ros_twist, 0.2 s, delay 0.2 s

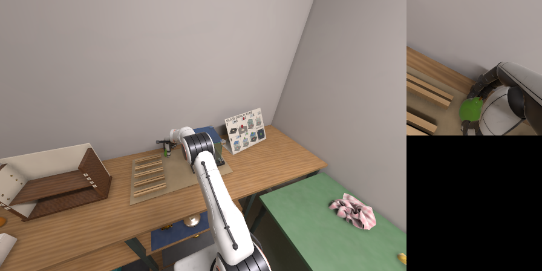R 874 115 41, 3 21 -98, 100 -1 3, 42, tips 21 30 176, 34 93 178, 9 93 178, -14 57 88, -30 57 80. Base. Camera 25 126 791, 76 -28 -59, -35 -94 0

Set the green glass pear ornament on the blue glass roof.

twist: {linear: {x: -0.004, y: 0.002, z: 0.142}, angular: {x: 0.00, y: 0.00, z: 0.00}}
gripper: {position: 0.027}
thumb: {thumb_x: 0.000, thumb_y: 0.000, thumb_z: 0.000}
index: {index_x: 0.000, index_y: 0.000, index_z: 0.000}
middle: {middle_x: 0.000, middle_y: 0.000, middle_z: 0.000}
ring: {ring_x: 0.000, ring_y: 0.000, ring_z: -0.007}
little: {little_x: 0.000, little_y: 0.002, little_z: -0.005}
cmd_vel: {linear: {x: 0.000, y: 0.000}, angular: {z: 0.00}}
